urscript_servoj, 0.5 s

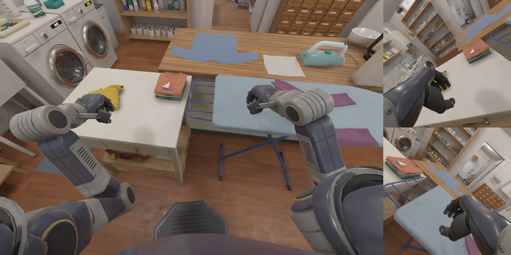R joints 72 45 -65 127 34 -85 24, 466 -266 358, 26 0 -97, 97 0 26, 29, tips 15 25 124, 21 69 125, 4 69 126, -12 70 122, -28 72 109. L joints 11 24 10 127 13 -100 -13, 466 274 358, 26 0 -96, -96 0 -26, 30, tips 15 -24 124, 21 -69 126, 4 -70 125, -12 -70 122, -28 -72 109. Torso joints 556. Base. Camera 105 -5 770, 56 -4 -83, -8 -100 0
servoj([1.2564, 0.7865, -1.1312, 2.2140, 0.5954, -1.4826, 0.4109]) # right
rq_move(177) # right
set_thumb([0.015, 0.025, 0.124]) # right
set_index([0.021, 0.069, 0.125]) # right
set_middle([0.004, 0.069, 0.126]) # right
set_ring([-0.012, 0.070, 0.122]) # right
set_little([-0.028, 0.072, 0.109]) # right
servoj([0.1881, 0.4202, 0.1772, 2.2109, 0.2343, -1.7512, -0.2297]) # left
rq_move(175) # left
set_thumb([0.015, -0.024, 0.124]) # left
set_index([0.021, -0.069, 0.126]) # left
set_middle([0.004, -0.070, 0.125]) # left
set_ring([-0.012, -0.070, 0.122]) # left
set_little([-0.028, -0.072, 0.109]) # left
set_torso([0.556])
set_base([0.000, 0.000, 0.0000])

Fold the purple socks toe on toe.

servoj([1.2577, 0.7861, -1.1311, 2.2158, 0.5960, -1.4831, 0.4107]) # right
set_thumb([0.015, 0.024, 0.125]) # right
set_index([0.021, 0.069, 0.126]) # right
set_little([-0.028, 0.071, 0.110]) # right
servoj([0.1884, 0.4199, 0.1775, 2.2129, 0.2348, -1.7523, -0.2297]) # left
set_thumb([0.015, -0.025, 0.124]) # left
set_middle([0.004, -0.069, 0.125]) # left
set_little([-0.028, -0.071, 0.110]) # left
set_base([0.027, -0.156, -0.0621])
